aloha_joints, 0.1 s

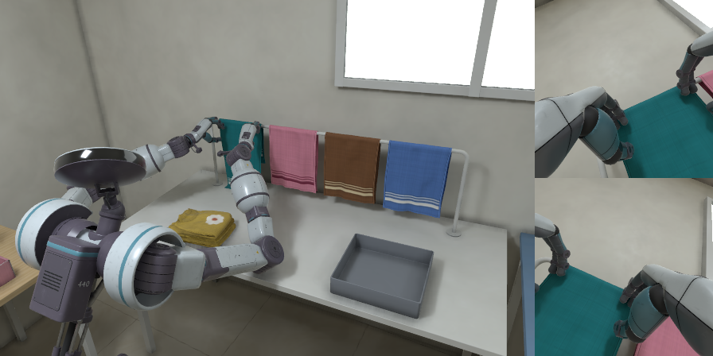R joints 96 17 -38 90 -6 -45 50, 1028 -14 1130, 85 20 -49, 50 0 87, 40, tips 22 28 153, 30 88 155, 6 88 154. L joints 110 43 -62 92 0 -36 77, 1028 175 1127, 85 -20 -49, -50 0 -86, 40, tips 21 -28 153, 30 -88 155, 6 -88 154. Torso joints 291. Base. Camera -558 -940 1816, 79 43 -44, 46 -89 -4
[1.918, 0.749, -1.087, 1.606, -0.001, -0.625, 1.342, 0.33, 0.021, -0.028, 0.153, 0.030, -0.088, 0.155, 0.006, -0.088, 0.154, 1.672, 0.293, -0.664, 1.568, -0.104, -0.782, 0.880, 0.34, 0.022, 0.028, 0.153, 0.030, 0.088, 0.155, 0.006, 0.088, 0.154, 0.291, 0.000, 0.000, 0.000]

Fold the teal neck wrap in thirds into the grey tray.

[1.939, 0.760, -1.111, 1.617, 0.033, -0.640, 1.341, 0.33, 0.021, -0.028, 0.153, 0.030, -0.088, 0.155, 0.006, -0.088, 0.154, 1.677, 0.296, -0.665, 1.579, -0.076, -0.812, 0.873, 0.34, 0.022, 0.028, 0.153, 0.030, 0.088, 0.155, 0.006, 0.088, 0.155, 0.291, 0.000, 0.000, 0.000]
